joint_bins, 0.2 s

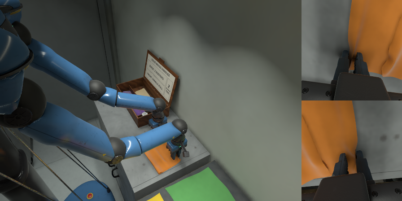R joints -1 24 63 0 -86 -90, 576 -207 13, 1 -1 -100, 100 2 1, 21. L joints -27 38 39 0 -77 -62, 573 -33 13, 0 0 -100, -100 -3 0, 15. Torso joints 844. Base. Camera 178 -635 880, 38 66 -65, 87 -50 0

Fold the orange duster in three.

128 126 132 128 127 128 29 128 126 132 128 126 128 27 128 128 128 128
